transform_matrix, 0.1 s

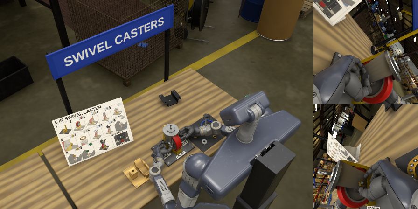R 449 -46 77, 1 100 0, 92 -1 -39, 17, tips 15 25 124, 15 70 125, 6 43 74, -10 40 65, -22 39 59. L 449 31 76, 0 -100 0, -96 0 27, 6, tips 17 -31 107, 19 -61 108, 6 -45 63, -10 -43 56, -22 -42 51. Base. Camera -301 733 1472, 54 -44 -72, -63 -77 -1
right matrix: 0.388 0.922 0.008 0.449 -0.004 -0.007 1.000 -0.046 0.922 -0.388 0.001 0.077; gripper: 0.017; thumb: 0.015 0.025 0.124; index: 0.015 0.070 0.125; middle: 0.006 0.043 0.074; ring: -0.010 0.040 0.065; little: -0.022 0.039 0.059
left matrix: 0.273 -0.962 -0.005 0.449 -0.002 0.004 -1.000 0.031 0.962 0.273 -0.001 0.076; gripper: 0.006; thumb: 0.017 -0.031 0.107; index: 0.019 -0.061 0.108; middle: 0.006 -0.045 0.063; ring: -0.010 -0.043 0.056; little: -0.022 -0.042 0.051
base: 0.000 0.000 0.000

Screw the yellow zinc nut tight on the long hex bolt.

right matrix: 0.137 0.991 0.000 0.449 0.006 -0.001 1.000 -0.043 0.991 -0.137 -0.007 0.077; thumb: 0.014 0.025 0.124; index: 0.015 0.069 0.125; middle: 0.006 0.044 0.075; ring: -0.010 0.040 0.066; little: -0.021 0.039 0.059
left matrix: 0.273 -0.962 -0.005 0.449 -0.002 0.005 -1.000 0.031 0.962 0.273 0.000 0.076; gripper: 0.000; thumb: 0.017 -0.036 0.104; index: 0.019 -0.054 0.104; ring: -0.011 -0.042 0.057
